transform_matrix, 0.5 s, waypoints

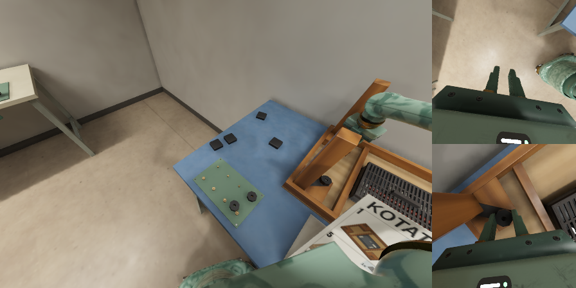R 445 -698 71, 4 -25 -97, -99 -15 -1, 33. L 555 382 358, 21 5 -98, -67 -72 -18, 21. Base. Head -15 50. Camera 195 -20 547, 62 -17 -77, -26 -97 0
right matrix: 0.143 -0.989 0.044 0.445 -0.957 -0.149 -0.248 -0.698 0.252 -0.007 -0.968 0.071; gripper: 0.033
left matrix: 0.708 -0.674 0.210 0.555 -0.696 -0.716 0.049 0.382 0.118 -0.181 -0.976 0.358; gripper: 0.021
base: 0.000 0.000 0.000
head: -0.263 0.871

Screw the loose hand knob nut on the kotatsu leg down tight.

right matrix: 0.698 -0.689 0.196 0.443 -0.668 -0.725 -0.169 -0.698 0.258 -0.013 -0.966 0.071; gripper: 0.045
left matrix: 0.708 -0.674 0.210 0.555 -0.696 -0.716 0.048 0.382 0.118 -0.181 -0.976 0.358
base: 0.000 0.000 0.001
